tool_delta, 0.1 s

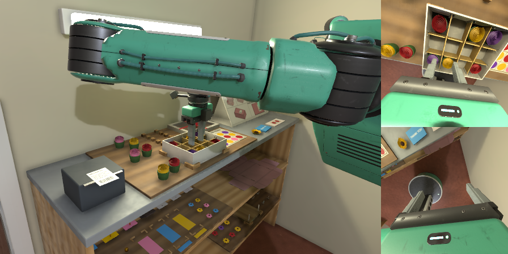R 577 122 1030, 0 100 0, 82 0 57, 110. L 34 312 755, 1 100 0, 63 0 78, 41. Base. Camera 1195, 2 33 94, 100 -4 0

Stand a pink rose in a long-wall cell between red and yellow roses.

R500500500 L524473495500500485504 B500500500
